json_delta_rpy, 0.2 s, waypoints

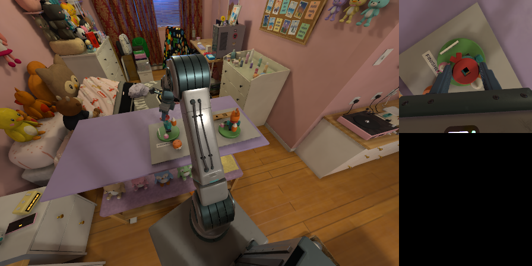R 622 -96 153, 20 20 -96, 71 -70 0, 49. Camera -12 103 681, 55 -40 -73, -59 -81 0

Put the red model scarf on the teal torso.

{"arm": {"position": {"x": 0.0, "y": 0.0, "z": -14.0}, "grip": 0.32}}
